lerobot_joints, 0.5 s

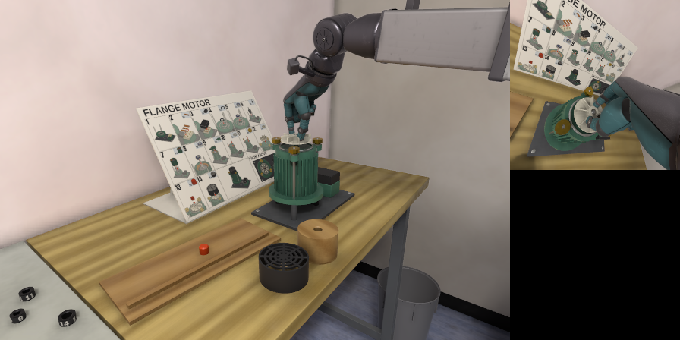R joints 10 95 144 -11 -62 20, 763 -135 1020, -2 3 -100, 89 -46 -3, 0, tips 14 36 123, 15 70 123, 7 32 71, -8 28 64, -17 31 56. Torso joints 667. Base. Camera 387 511 1194, 58 -74 -33, -80 -60 -4
{"j1.pos": 9.6, "j2.pos": 95.1, "j3.pos": 143.9, "j4.pos": -10.6, "j5.pos": -61.6, "j6.pos": 20.5, "grip.pos": 0, "thumb_x.pos": 14.4, "thumb_y.pos": 36.4, "thumb_z.pos": 122.6, "index_x.pos": 15.2, "index_y.pos": 69.6, "index_z.pos": 123.0, "middle_x.pos": 6.8, "middle_y.pos": 32.2, "middle_z.pos": 70.7, "ring_x.pos": -8.0, "ring_y.pos": 28.1, "ring_z.pos": 64.5, "little_x.pos": -17.3, "little_y.pos": 31.1, "little_z.pos": 56.4, "t1.pos": 667.2, "forward.pos": 0.0, "left.pos": 0.0, "turn_left.pos": 0.0}

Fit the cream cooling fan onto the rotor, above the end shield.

{"j1.pos": 9.7, "j2.pos": 94.0, "j3.pos": 143.1, "j4.pos": -10.7, "j5.pos": -60.5, "j6.pos": 20.7, "grip.pos": 0, "thumb_x.pos": 18.5, "thumb_y.pos": 54.4, "thumb_z.pos": 115.6, "index_x.pos": 17.6, "index_y.pos": 51.3, "index_z.pos": 119.2, "middle_x.pos": 6.7, "middle_y.pos": 32.2, "middle_z.pos": 70.5, "ring_x.pos": -8.0, "ring_y.pos": 29.1, "ring_z.pos": 62.5, "little_x.pos": -16.9, "little_y.pos": 31.2, "little_z.pos": 56.9, "t1.pos": 667.1, "forward.pos": 0.2, "left.pos": 0.0, "turn_left.pos": 0.0}
